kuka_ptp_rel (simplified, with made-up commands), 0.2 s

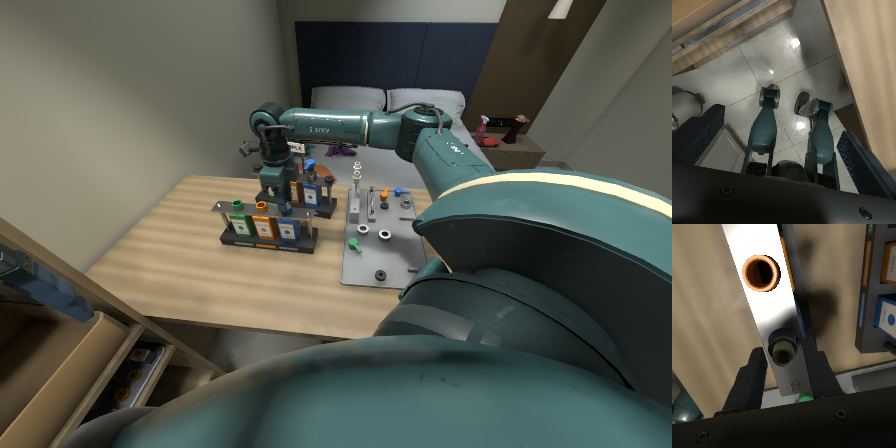R joints 84 50 -85 87 -93 91 0, 513 -292 161, -1 1 -100, 59 -81 -2, 35. L joints 155 26 -131 120 -39 67 -120, 334 112 331, 0 0 -100, 0 -100 0, 110. Torso joints 413. Base. Head -45 45. Camera 87 -58 544, 50 -50 -71, -71 -71 0

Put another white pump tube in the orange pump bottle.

R: PTP_REL {A1 0.75, A2 0.22, A3 0.33, A4 0.21, A5 0.44, A6 0.93, A7 -0.01}
